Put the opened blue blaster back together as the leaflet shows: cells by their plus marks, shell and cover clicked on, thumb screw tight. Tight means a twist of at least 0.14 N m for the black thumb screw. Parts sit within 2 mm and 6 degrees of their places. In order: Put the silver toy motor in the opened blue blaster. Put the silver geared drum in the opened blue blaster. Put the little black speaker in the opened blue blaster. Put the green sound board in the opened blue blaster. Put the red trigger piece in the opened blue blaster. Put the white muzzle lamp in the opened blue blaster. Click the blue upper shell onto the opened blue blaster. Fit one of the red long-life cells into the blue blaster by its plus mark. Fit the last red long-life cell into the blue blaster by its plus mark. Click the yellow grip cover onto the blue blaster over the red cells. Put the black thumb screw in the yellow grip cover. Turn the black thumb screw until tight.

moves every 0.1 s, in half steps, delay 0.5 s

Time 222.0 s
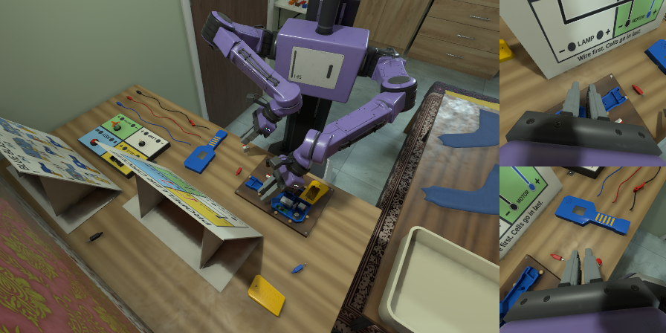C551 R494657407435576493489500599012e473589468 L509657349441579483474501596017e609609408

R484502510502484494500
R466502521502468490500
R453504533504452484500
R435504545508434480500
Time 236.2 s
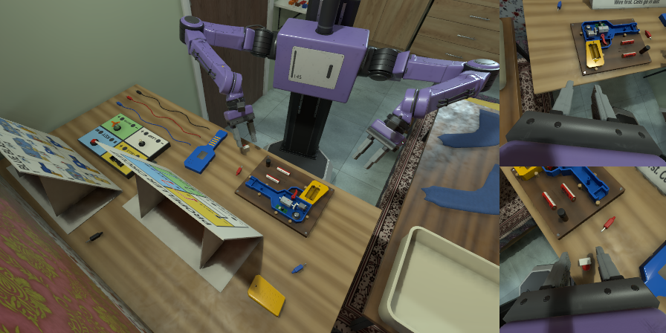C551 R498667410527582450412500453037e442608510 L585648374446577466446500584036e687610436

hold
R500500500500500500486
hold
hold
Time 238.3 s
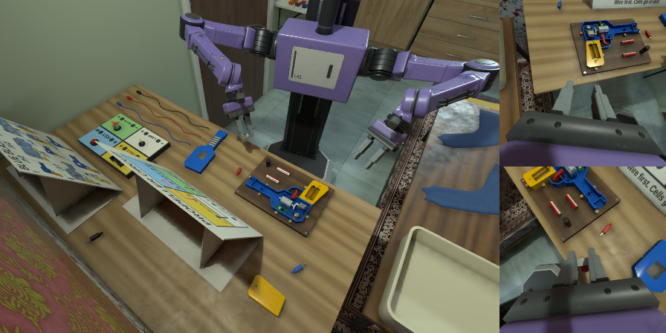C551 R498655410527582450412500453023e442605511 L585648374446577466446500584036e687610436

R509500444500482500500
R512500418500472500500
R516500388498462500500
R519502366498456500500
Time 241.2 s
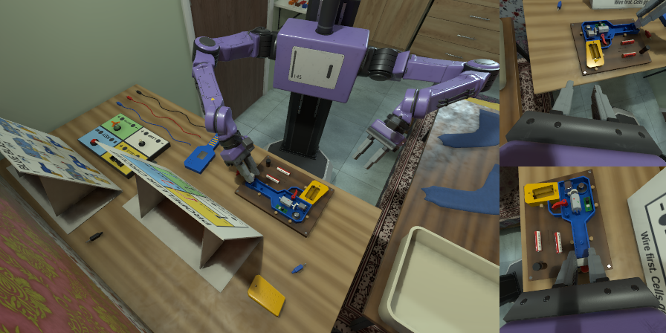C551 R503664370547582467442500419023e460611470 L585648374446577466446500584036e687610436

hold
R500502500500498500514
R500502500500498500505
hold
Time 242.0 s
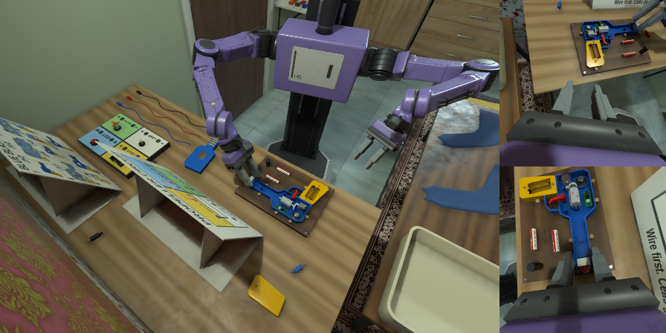C551 R503668370547582467442500418028e460612470 L585648374446577466446500584036e687610436

R500492500
R500482500
R498474502500502500500
R492464508500508500500
R484462518500518500500
R469464535500534500500
R451470553500550500531
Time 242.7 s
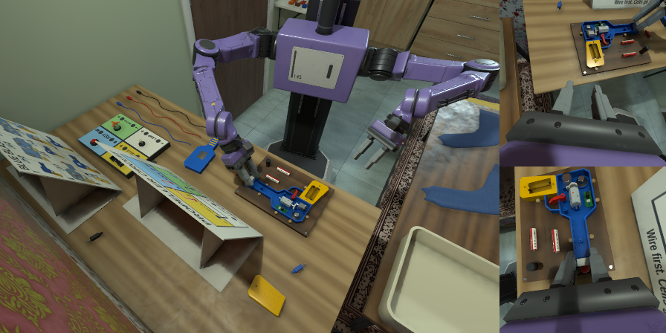C551 R503667370547582468443500418028e460612470 L585648374446577466446500584036e687610436

R433480573500568500500
R420490590500582500500
R410496600500592500500
R406498606500598498500
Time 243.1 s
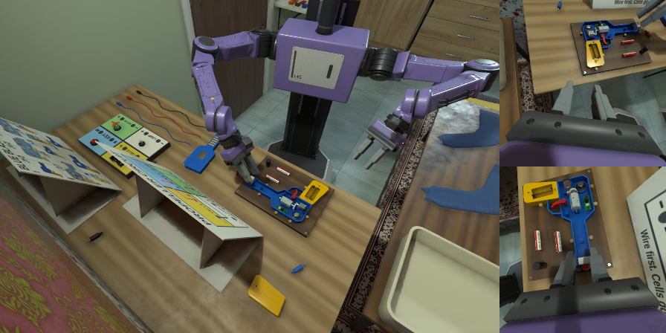C551 R502662372545582465438500421028e457608474 L585648374446577466446499584036e687610436

R404500610500600498500
R404500612500598498500
R406506608500596500500
R412512602500590502500
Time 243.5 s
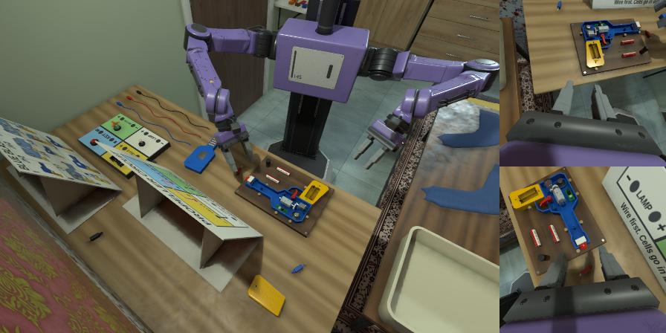C551 R491659383529582451414500449059e448602492 L585648374446577466446499584036e687610436

R426522585500576502500
R441530569500560502500
R461534547502540502500
R477536526502524502500
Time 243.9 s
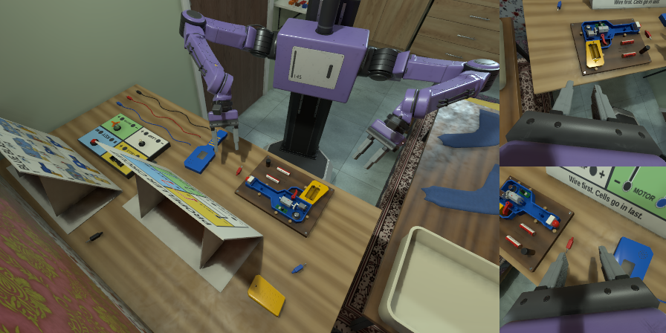C551 R476659401501582442400501500059e443601511 L585648374446577466446499584036e687610436

R488528512
hold
hold
R498502500
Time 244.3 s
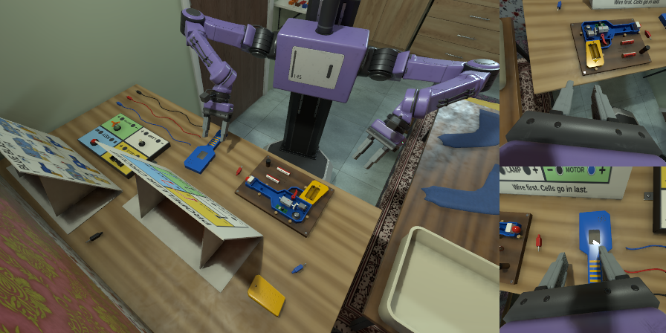C551 R465662414478581446408501539059e442605519 L585648374446577466446499584036e687610436

hold
hold
R500500500
hold
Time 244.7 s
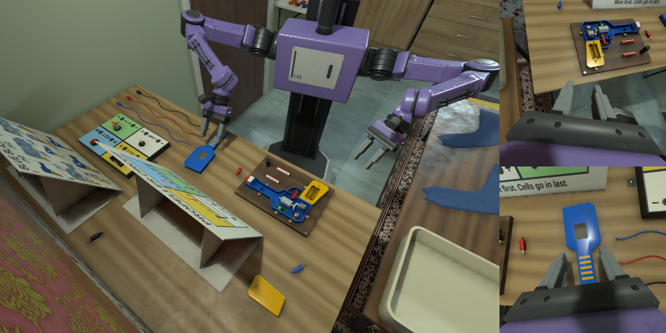C551 R463666417473581448411500546059e441606519 L585648374446577466446499584036e687610436

hold
R500506500
R500516498
R500530498
R500538496500500500485
R500538498
R500532498
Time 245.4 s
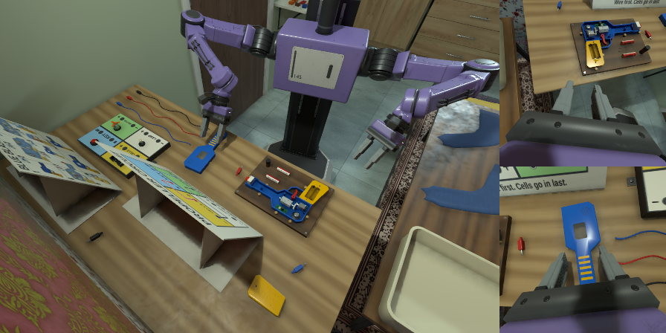C551 R463666417473581448411500546059e441606519 L585648374446577466446500584036e687610436

R500520500
R500510500
hold
hold
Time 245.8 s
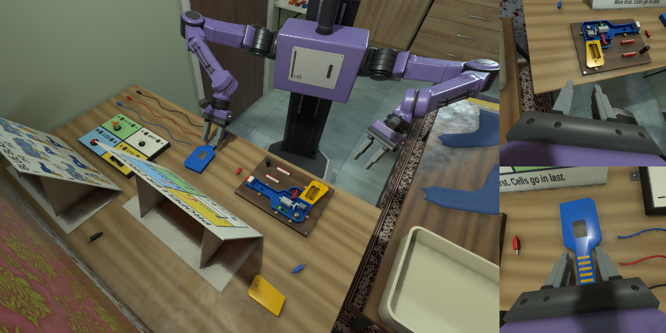C551 R463671416473581449411500546044e441606517 L585648374446577466446500584036e687610436

R500500500500500500478
hold
hold
hold
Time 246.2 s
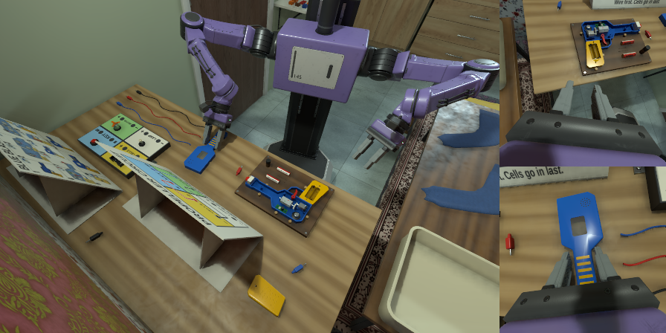C551 R463674416473581448411500546044e441607517 L585648374446577466446500584036e687610436

hold
hold
R500490502
R500474502
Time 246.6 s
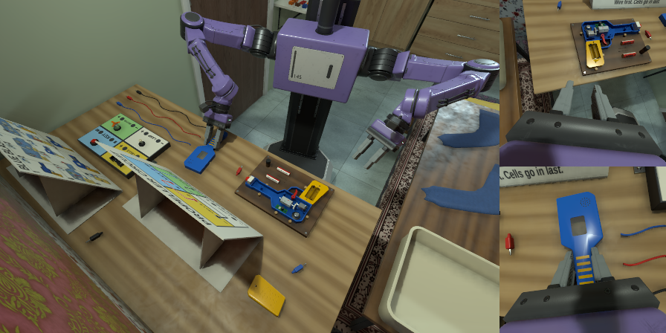C551 R463674416473581448411500546033e441607517 L585648374446577466446500584036e687610436

R500444500
R500418500
R500414500
R500426500
R500454500
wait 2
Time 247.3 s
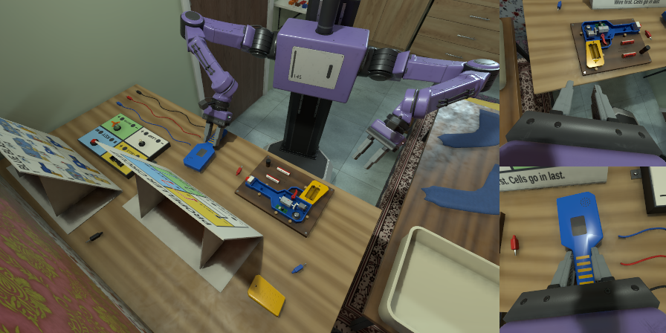C551 R463667416473581448411500546033e441606518 L585648374446577466446500584036e687610436

hold
hold
R510500490500492500500
R524500476500484500500
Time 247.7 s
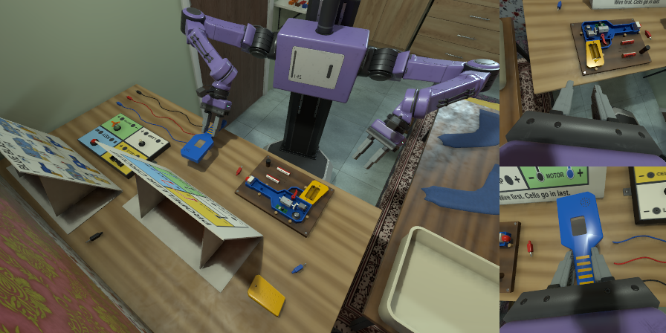C551 R463658416473581449411500546033e442603520 L585648374446577466446500584036e687610436

R545500453500468500500
R567500431500452500500
R590500406500434500500
R608498388500420498500
R620498378498412498500
